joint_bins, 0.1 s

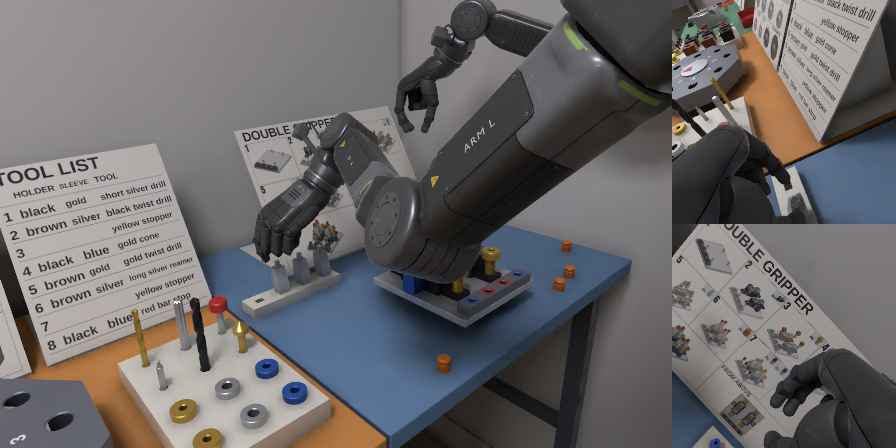R joints 66 3 -42 57 36 -73 8, 654 -17 252, 0 0 -100, 90 43 0, 20, tips 15 29 124, 24 64 126, 6 65 125, -10 41 66, -21 39 59. L joints 38 14 -24 69 -16 -102 117, 567 334 92, 31 6 -95, 21 -98 0, 16, tips 15 -26 124, 15 -69 125, 6 -44 74, -10 -40 66, -21 -39 59. Torso joints 396. Base. Camera -157 584 425, 84 -42 -36, -46 -89 -4

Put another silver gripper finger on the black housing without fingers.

128 128 128 128 128 128 128 55 128 128 128 128 128 128 128 128 128 128 128 128 128 128 128 127 127 128 125 128 131 129 42 128 128 128 128 128 128 128 128 128 128 128 128 128 128 128 128 128 128 128
